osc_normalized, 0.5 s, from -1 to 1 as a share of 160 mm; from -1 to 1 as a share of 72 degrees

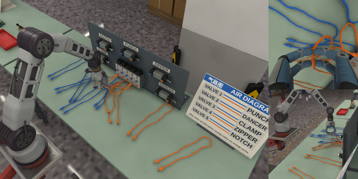R 831 39 89, 4 -11 -99, 94 35 -1, 0, tips 18 -8 129, 18 9 129, -18 11 131, -18 -12 131. Base. Camera 278 -740 1089, 50 45 -74, 65 -76 -2

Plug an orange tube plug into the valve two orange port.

[0.277, -0.074, -0.076, -0.010, -0.020, 0.713, 1.00, 0.000, 0.000, 0.000, 0.000, 0.000, 0.000, 0.000, 0.000, 0.000, 0.000, 0.000, 0.000, 0.000, 0.000, 0.000]
